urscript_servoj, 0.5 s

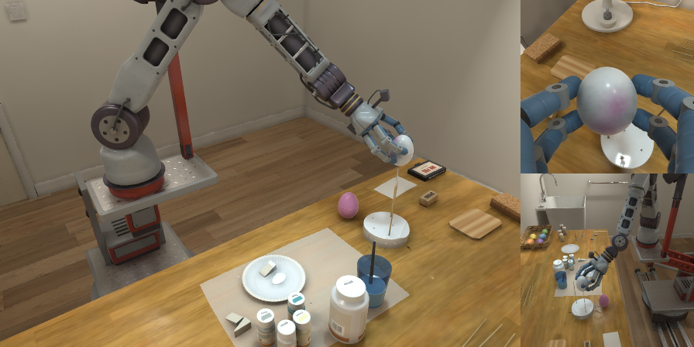R joints -58 33 105 74 -25 37, 753 560 1002, 71 38 -60, 47 -88 0, 42, tips 18 -29 146, 18 29 146, -18 30 146, -18 -30 146. Torso joints 393. Base. Camera 1319 -180 1460, -74 43 -51, 53 85 -5
servoj([-1.0162, 0.5790, 1.8320, 1.2834, -0.4302, 0.6444])
rq_move(170)
set_thumb([0.018, -0.029, 0.146])
set_index([0.018, 0.029, 0.146])
set_middle([-0.018, 0.030, 0.146])
set_ring([-0.018, -0.030, 0.146])
set_torso([0.393])
set_base([0.000, 0.000, 0.0000])

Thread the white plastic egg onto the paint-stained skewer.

servoj([-1.0171, 0.5749, 1.8367, 1.2590, -0.4369, 0.6699])
rq_move(199)
set_thumb([0.018, -0.013, 0.142])
set_index([0.020, 0.005, 0.139])
set_middle([-0.016, 0.004, 0.138])
set_ring([-0.016, -0.005, 0.137])
set_base([0.000, 0.000, -0.0001])
